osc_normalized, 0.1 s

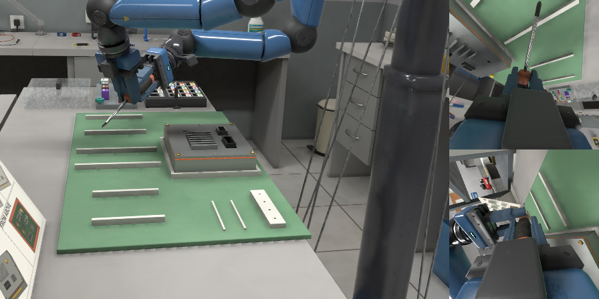R 564 -89 1011, 58 69 -42, -27 -33 -91, 30. L 582 -67 1004, -24 -30 -92, 76 -65 1, 26. Base. Camera 641 1238 1342, -21 -92 -34, -98 21 5

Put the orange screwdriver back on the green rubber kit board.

[0.000, 0.000, 0.000, 0.000, 0.000, 0.000, -0.18, 0.000, 0.000, 0.000, 0.000, 0.000, 0.000, 1.00, 0.000, 0.000, 0.000]
